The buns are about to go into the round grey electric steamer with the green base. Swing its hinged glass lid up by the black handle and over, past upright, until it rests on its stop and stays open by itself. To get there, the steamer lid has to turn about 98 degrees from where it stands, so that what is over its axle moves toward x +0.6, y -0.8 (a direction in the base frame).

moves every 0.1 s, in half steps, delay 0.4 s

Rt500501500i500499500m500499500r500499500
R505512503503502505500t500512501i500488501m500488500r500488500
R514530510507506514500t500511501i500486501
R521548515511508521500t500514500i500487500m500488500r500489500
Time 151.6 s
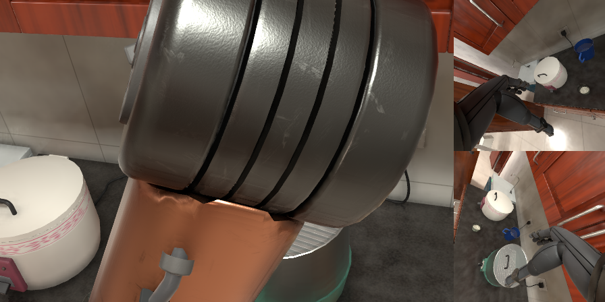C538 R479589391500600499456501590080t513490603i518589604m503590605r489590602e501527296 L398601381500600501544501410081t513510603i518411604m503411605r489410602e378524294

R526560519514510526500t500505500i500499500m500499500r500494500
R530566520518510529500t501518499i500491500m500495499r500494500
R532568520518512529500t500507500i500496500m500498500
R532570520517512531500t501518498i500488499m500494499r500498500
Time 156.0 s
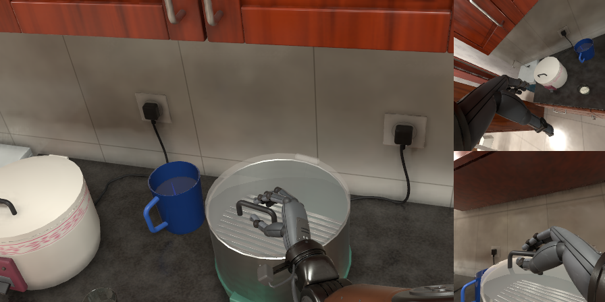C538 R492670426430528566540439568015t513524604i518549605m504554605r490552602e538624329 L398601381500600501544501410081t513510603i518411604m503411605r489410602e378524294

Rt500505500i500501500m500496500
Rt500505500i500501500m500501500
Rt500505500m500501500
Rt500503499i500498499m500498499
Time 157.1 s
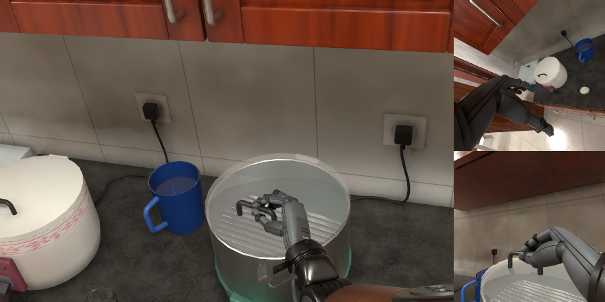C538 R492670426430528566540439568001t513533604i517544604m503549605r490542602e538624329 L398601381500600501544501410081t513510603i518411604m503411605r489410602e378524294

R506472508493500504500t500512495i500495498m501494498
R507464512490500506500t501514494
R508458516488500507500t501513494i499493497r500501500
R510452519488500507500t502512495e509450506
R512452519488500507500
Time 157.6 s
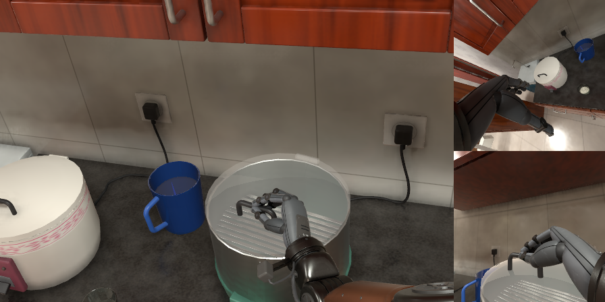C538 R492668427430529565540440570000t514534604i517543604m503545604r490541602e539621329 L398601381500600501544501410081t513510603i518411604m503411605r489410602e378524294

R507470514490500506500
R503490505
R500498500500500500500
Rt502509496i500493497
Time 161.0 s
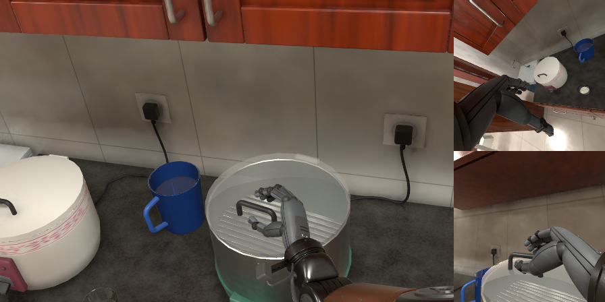C538 R492670426431530566539438568029t513518604i518560606m503559606r489559602e538623328 L398601381500600501544501410081t513510603i518411604m503411605r489410602e378524294

Rt500504500i500493500m500494500r500495500
Rt500504500i500493499m500494499r500495500
Rt500504500i500493499m500494499r500495500
Rt500505500i500498499m500494500r500495500
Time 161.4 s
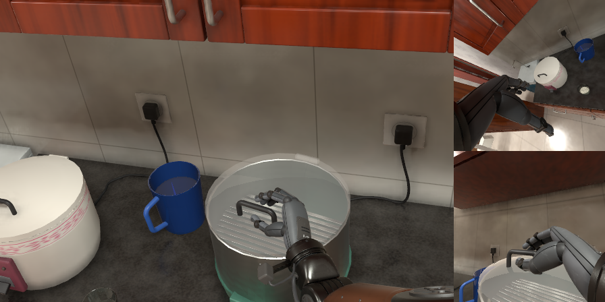C538 R492671427431530566539438568017t513522604i518552606m503551606r489553602e538624329 L398601381500600501544501410081t513510603i518411604m503411605r489410602e378524294

Rt500505500r500495500
Rt500505500r500495500
Rt500505500
Rt500505498i499495498m500497498r500495500
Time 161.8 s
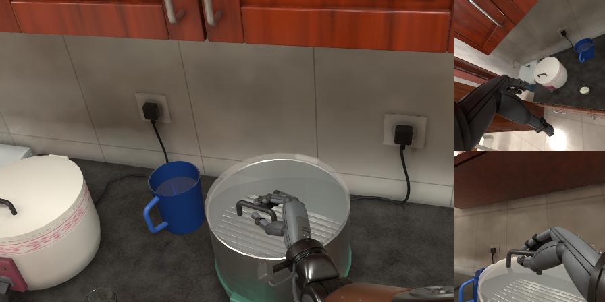C538 R492671427431529566539438568006t513527605i518548606m503544605r489547602e538624329 L398601381500600501544501410081t513510603i518411604m503411605r489410602e378524294

Rt501511496i499491497m500496498
Rt501516493i499488495m500494496
Rm501495497
Ri499488496r500499500
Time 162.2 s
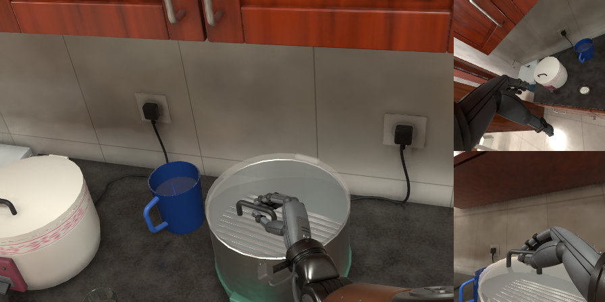C538 R492671427431530566539439568003t513530605i518549606m503543606r489542602e538624329 L398601381500600501544501410081t513510603i518411604m503411605r489410602e378524294

Rm501496499
hold
R502498499
R502498499e501492504
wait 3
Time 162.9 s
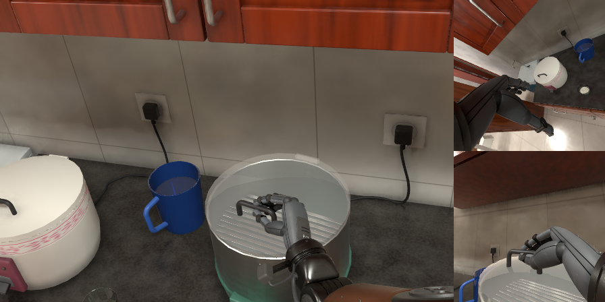C538 R492671427431529566539439568000t513531604i518547606m504541605r489539602e538624329 L398601381500600501544501410081t513510603i518411604m503411605r489410602e378524294

R504488501498500501500
R505476505495500503500
R506464508493500504500
R508458510490500506500t502517494m500498498
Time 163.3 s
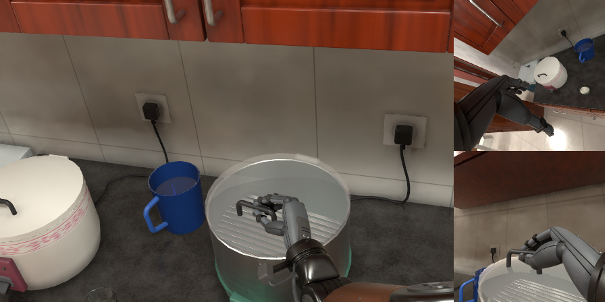C538 R492671427431529566539439568000t513531604i518547606m504541605r489539602e538623330 L398601381500600501544501410081t513510603i518411604m503411605r489410602e378524294

R511452515488500507500
R514444520486500509500
R518438527484500508500e508432510
R521434532483500510500
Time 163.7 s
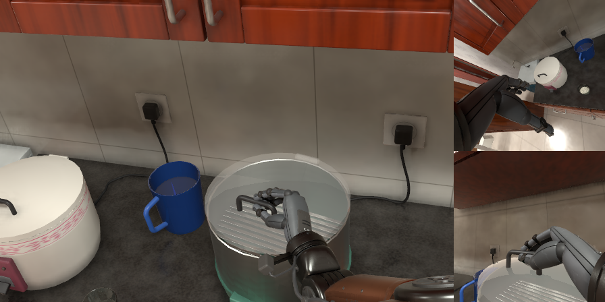C538 R493666428430531565541443571001t513530604i518546606m504540605r489539602e539618329 L398601381500600501544501410081t513510603i518411604m503411605r489410602e378524294

R526432539481500512500
R528434546479500511500
R531438551479500511500
R532442553480500514500
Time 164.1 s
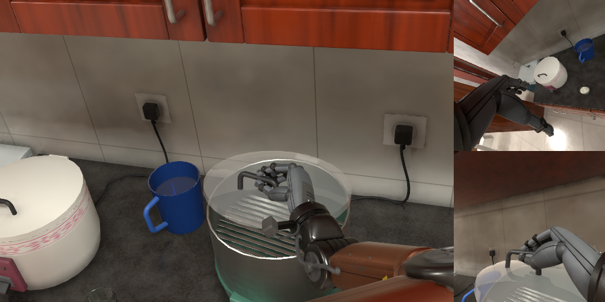C538 R496655433428534561544454577000t514530604i518547606m503540605r489539602e541605331 L398601381500600501544501410081t513510603i518411604m503411605r489410602e378524294

R535448558480500514500
R536454562481500512500e470448548
R538460563479502511500e461448560
R538466565479502511500e456460563
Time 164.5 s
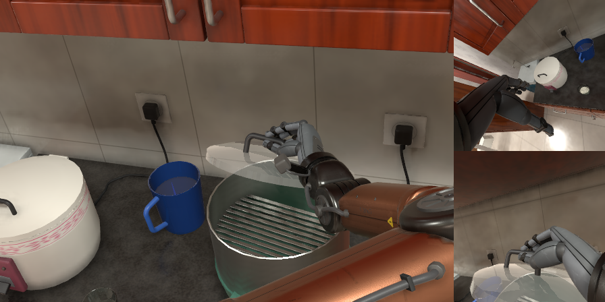C538 R502642443425536555547471583000t514531604i518547606m503540605r489539602e539593336 L398601381500600501544501410081t513510603i518411604m503411605r489410602e378524294

R536472562481502512500t499515494i499488495m500498499e456480562
R533478557483500510500e457498558
R531484551485500511500e460514554
R527488543487502509500e466522549
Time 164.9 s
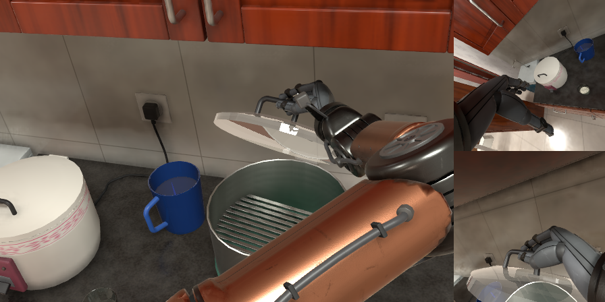C538 R509634457422538549549488586000t515531604i518547606m503540605r489539602e531583348 L398601381500600501544501410081t513510603i518411604m503411605r489410602e378524294

R522490536490502506500e470526540
R518492529491502504500e476530533
R510494517e485520521
hold
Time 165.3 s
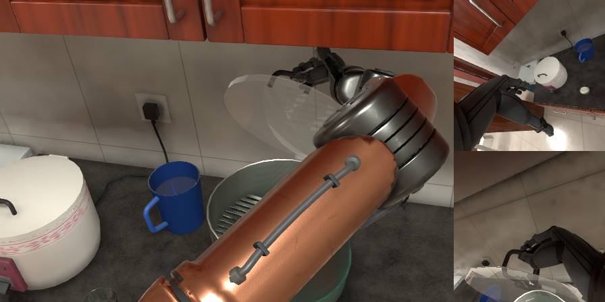C538 R516630468419537544549503587000t514532604i519547606m503541605r489539602e523585359 L398601381500600501544501410081t513510603i518411604m503411605r489410602e378524294

hold
Rt498513495i498488495m501497498
R500496500501500502500t498510496i498491496
R504494499505502503500t499503499i499497499m500499500
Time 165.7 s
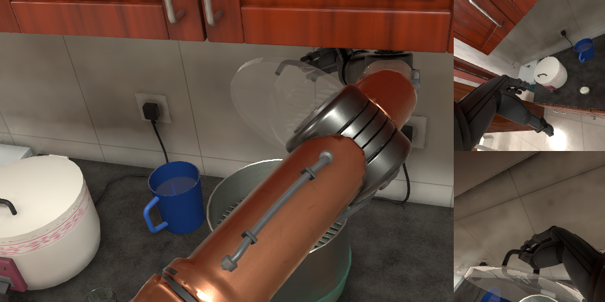C538 R519630474418538543549509587000t514533604i519546606m503541605r489539602e519589363 L398601381500600501544501410081t513510603i518411604m503411605r489410602e378524294

R509492498509504504500t500499500i500501500m500501500r500501500
R514488493513504505500t500497500i501503500m500503500r500504500
R521482489517506506500t500495500i501505500m500506500r500506500
R530478485522510510500t499488500i500512499m500517498r500516500
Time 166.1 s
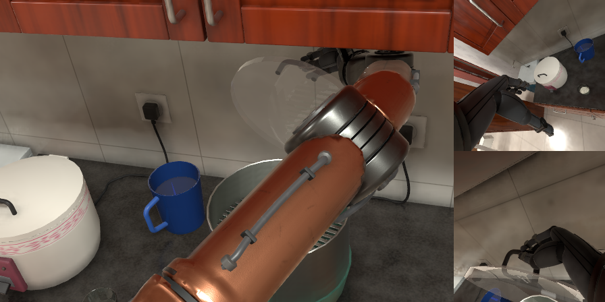C538 R519630474418536544550509586000t514532604i519547606m503541606r489539602e519590363 L398601381500600501544501410081t513510603i518411604m503411605r489410602e378524294

R536472478526512510500t499490501i500512499m500517498
R540478462524512510500i498507500m502513497r501510500
R547486452522514510500i498501500m501504500r500507500
R546488445519516509500m501498500
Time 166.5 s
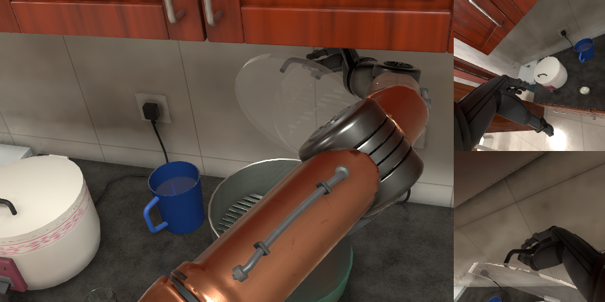C538 R523628473418526551553502584013t514527604i520553606m502551607r489546602e524593359 L398601382500600501544500410081t513510603i518411604m503411605r489410602e378524294

R539490440515518508500t499500500r500503500
R523492429509518506500i500499500
R510496426507516506500
R497500437505512503500
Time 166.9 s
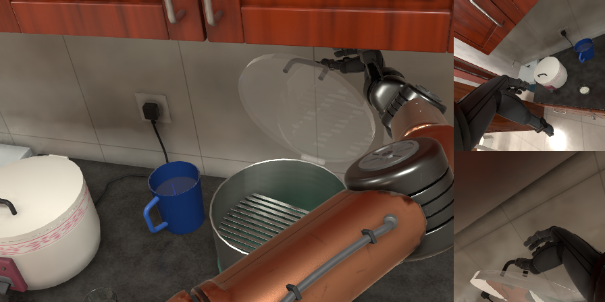C538 R533623464423511563562492578028t513520605i518560605m503561605r489558602e534597346 L398601381500600501544501410081t513510603i518411604m503411605r489410602e378524294

R489504452501510502500m500500501e512562433
R487506460501510502500e503562443
R482510463502510500500e501546455
R476514472502508500500e503512472
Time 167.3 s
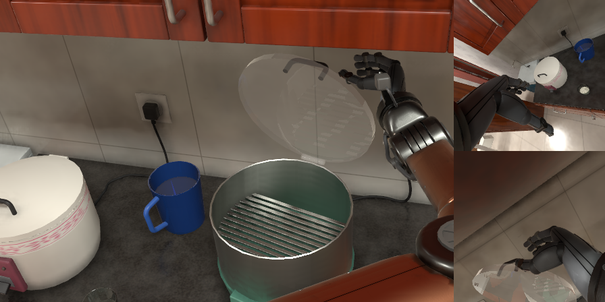C538 R536622450431505572572490569027t512520605i518559605m504559605r490559602e542607326 L398601381500600501544501410081t513510603i518411604m503411605r489410602e378524294

R473516477502508500500e507474487
R474520479501510502500e508458492
R472526487501512502500e505454512
R465534500501512502500e499466529
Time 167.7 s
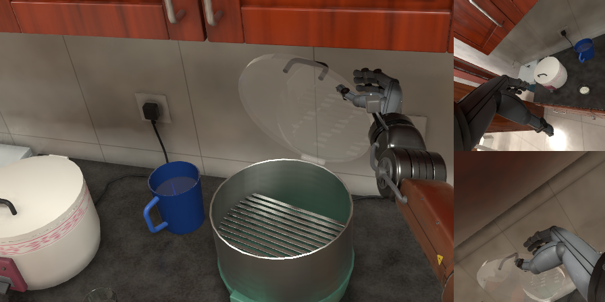C538 R533623442437503577577491563027t512520605i518559605m503559606r490559602e543616316 L398601381500600501544501410081t513510603i518411604m503411605r489410602e378524294

R466536514501512502500e493480546
R472530524503512503500e489488555
R485518527503510503500e490488551
R500500525e492488535
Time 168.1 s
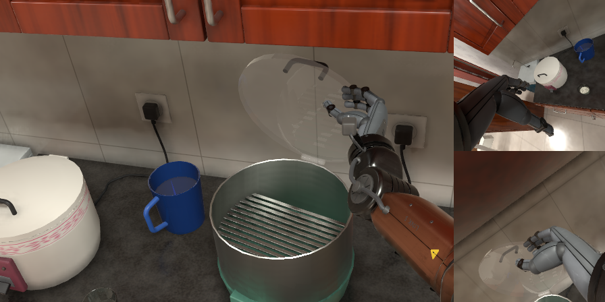C538 R526629440443501582582491557027t512520605i518559605m503559606r490559602e544607318 L398601381500600501544501410081t513510603i518411604m503411605r489410602e378523294

R512490526e493482527
R516486527e492480527 Le500498500
R517492531
R520488536
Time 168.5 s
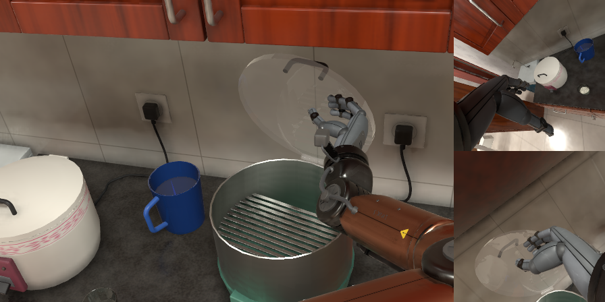C538 R523633445449498586586492551027t512520605i518559605m503559606r490559602e542605328 L398602381500600501544500410081t513510603i518411604m503411605r489410602e378524294

R520496536m500502500
R521494534
R517494531m500503500
R514496526
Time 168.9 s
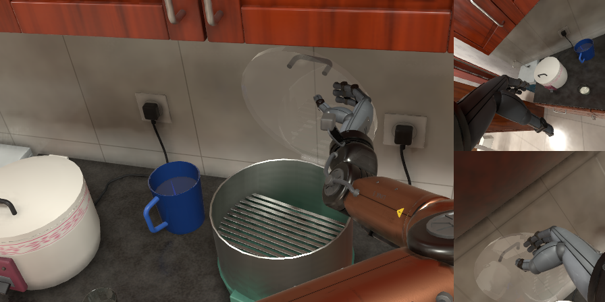C538 R527631452449498586586492551026t512520605i518559605m504557605r490559602e540603333 L398601381500600501544501410081t513510603i518411604m503411605r489410602e378523294

R513498524
R512498519
R507498514m500503501
R503500505
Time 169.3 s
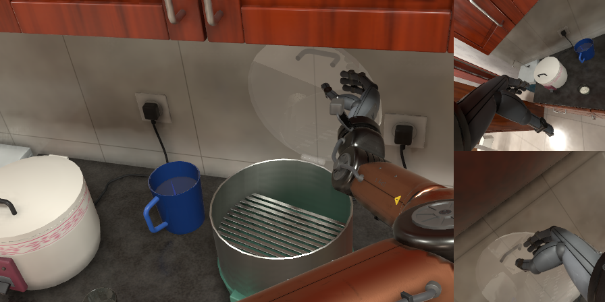C538 R531630458449498586586492551026t512520605i518559605m503558605r490559602e538604337 L398601381500600501544501410081t513510603i518411604m503411605r489410602e378524294

R502500500
hold
hold
R501500502
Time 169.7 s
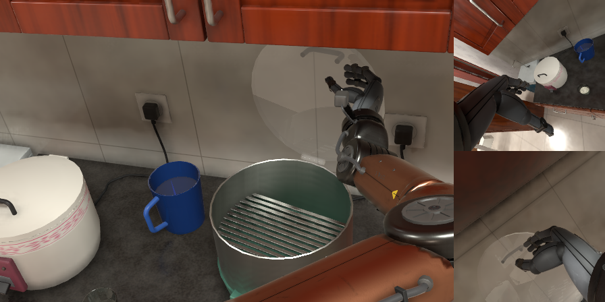C538 R532630461449498586586492551026t512520605i518559605m504559605r490559602e537605340 L398601381500600501544501410081t513510603i518411604m503411605r489410602e378524294

R503500505
R503500505m499502501
R503500505
R503500505
R502500507m500502500
R502500507
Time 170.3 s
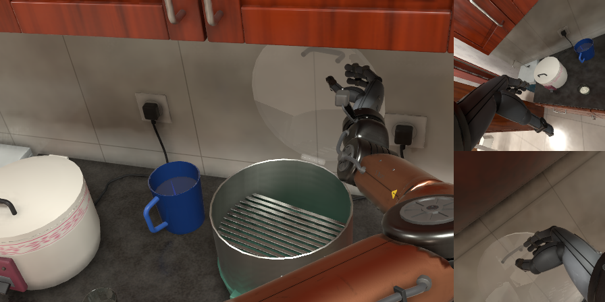C538 R533630462449498586586492551026t512520605i518559605m503559605r490559602e537606340 L398601381500600501544501410081t513510603i518411604m503411605r489410602e378524294

R502500507
R503500505
R503500505
R504500507
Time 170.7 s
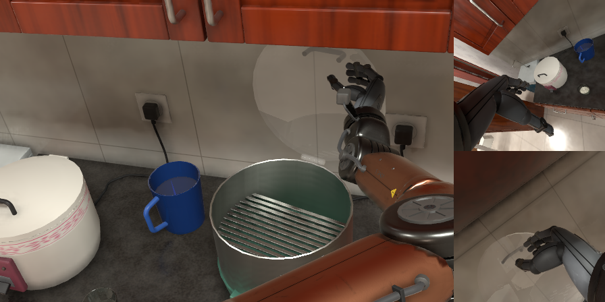C538 R533630463449498586586492551026t512520605i518559605m503559605r490559602e537606341 L398601381500600501544501410081t513510603i518411604m503411605r489410602e378524294

R504500507
R499500498r500501500
hold
hold
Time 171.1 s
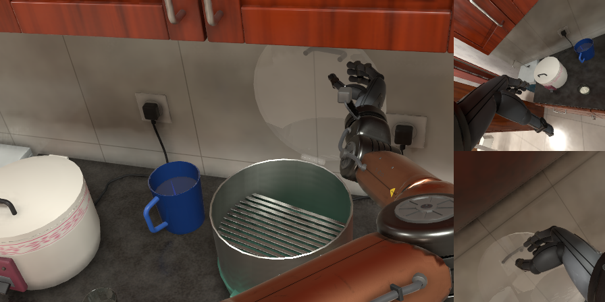C538 R534630464449498586586492551026t512520605i518559605m503558605r490558602e536607342 L398601381500600501544501410081t513510603i518411604m503411605r489410602e378524294

R500498500m500499500
hold
hold
R488500481t500490500i500510500m500510500r500510500
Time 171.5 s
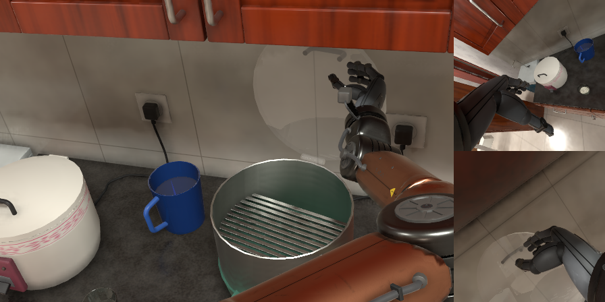C538 R534631464449498586586492551027t512520605i518559605m503560605r490559602e536607342 L398601381500600501544501410081t513510603i518411604m503411605r489410602e378524294

R477502459t500478500i500522500m500521500r500517501
R470504444t500472499i500528499m500529500r500524501
R464504436t500478498r500522499
R459504431i500510498m500511499
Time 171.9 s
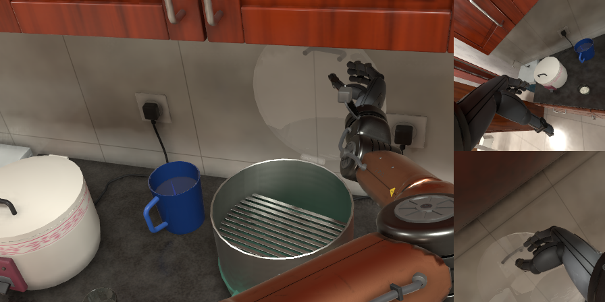C538 R533630463449498586586492551030t512518605i518561605m503561606r490561602e537606340 L398601381500600501544501410081t513510603i518411604m503411605r489410602e378524294

R457504430
R461506433
R465504440
R471504450
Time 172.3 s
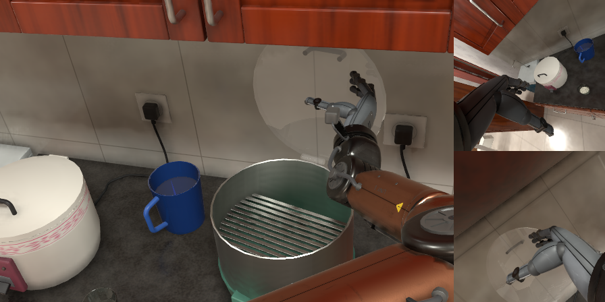C538 R526631449449498586586492551080t512491604i518589604m503589606r489588602e541602331 L398601381500600501544501410081t513510603i518411604m503411605r489410602e378524294

R478502462
R489502479
hold
R498500500
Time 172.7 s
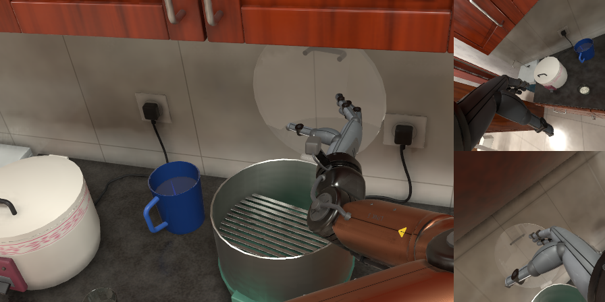C538 R518633436449498586586492551080t512489603i518587605m503589605r489590602e544599323 L398601381500600501544501410081t513510603i518411604m503411605r489410602e378524294

hold
hold
hold
hold
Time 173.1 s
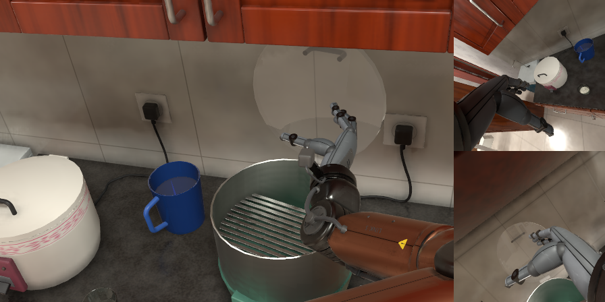C538 R517633433449498586586492551080t512489603i518587605m503589605r489590602e544599322 L398601381500600501544501410081t513510603i518411604m503411605r489410602e378524294

hold
hold
hold
hold
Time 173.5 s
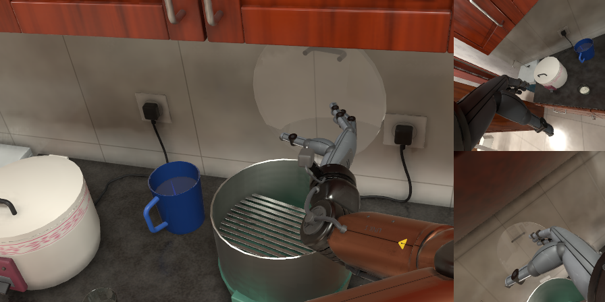C538 R517633433449498586586492551080t512489603i518587605m503589605r489590602e544599322 L398601381500600501544501410081t513510603i518411604m503411605r489410602e378524294

hold
hold
hold
hold
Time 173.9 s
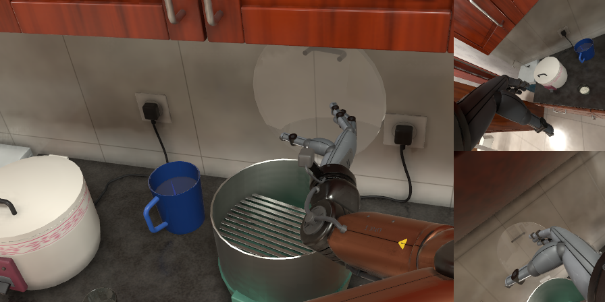C538 R517633433449498586586492551080t512489603i518587605m503589605r489590602e544599322 L398601381500600501544501410081t513510603i518411604m503411605r489410602e378524294

done
